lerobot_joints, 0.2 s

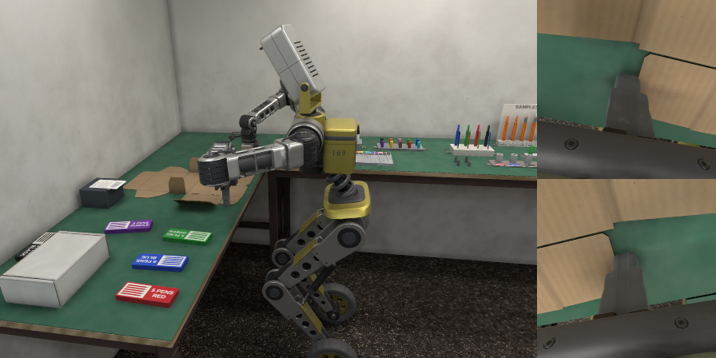R joints 109 67 -121 130 -93 76 -118, 330 -259 772, 0 -2 -100, -3 -100 2, 0. L joints 89 42 -98 125 -95 85 -98, 338 127 772, 0 2 -100, -2 -100 -2, 0. Torso joints 267. Base. Camera -62 1448 1432, 16 -91 -38, -99 -17 -3
{"right_j1.pos": 109.2, "right_j2.pos": 67.0, "right_j3.pos": -120.8, "right_j4.pos": 129.6, "right_j5.pos": -93.0, "right_j6.pos": 76.1, "right_j7.pos": -117.6, "right_grip.pos": 0, "left_j1.pos": 89.2, "left_j2.pos": 41.7, "left_j3.pos": -97.8, "left_j4.pos": 124.7, "left_j5.pos": -95.4, "left_j6.pos": 84.6, "left_j7.pos": -97.5, "left_grip.pos": 0, "t1.pos": 267.2, "forward.pos": 0.0, "left.pos": 0.0, "turn_left.pos": 0.0}

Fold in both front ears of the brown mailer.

{"right_j1.pos": 109.9, "right_j2.pos": 68.2, "right_j3.pos": -119.7, "right_j4.pos": 129.8, "right_j5.pos": -90.7, "right_j6.pos": 75.8, "right_j7.pos": -119.4, "right_grip.pos": 0, "left_j1.pos": 89.4, "left_j2.pos": 42.7, "left_j3.pos": -96.4, "left_j4.pos": 125.1, "left_j5.pos": -94.0, "left_j6.pos": 83.3, "left_j7.pos": -98.7, "left_grip.pos": 1, "t1.pos": 267.0, "forward.pos": 0.1, "left.pos": 0.0, "turn_left.pos": 0.0}
